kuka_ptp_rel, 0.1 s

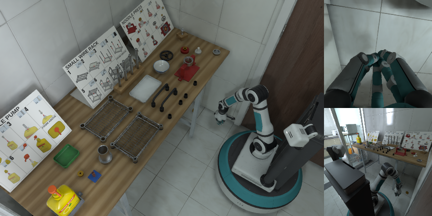R joints 26 27 127 0 26 -69, 425 -175 192, 0 0 -100, 73 68 0, 0, tips 0 -9 147, 13 -5 150, 5 4 150, -6 4 150, -13 -5 149. Torso joints 27. Base. Camera 167 1091 2093, 31 -49 -82, -84 -55 1

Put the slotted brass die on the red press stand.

PTP_REL {A1 0.00, A2 0.47, A3 -0.59, A4 0.00, A5 0.12, A6 0.00}
SET_thumb({thumb_x 0.0, thumb_y -1.3, thumb_z 1.0})
SET_index({index_x 1.9, index_y -0.4, index_z 0.5})
SET_middle({middle_x 2.4, middle_y 1.5, middle_z 1.0})
SET_ring({ring_x -0.7, ring_y 1.4, ring_z -0.2})
SET_little({little_x -2.5, little_y -0.5, little_z 0.3})
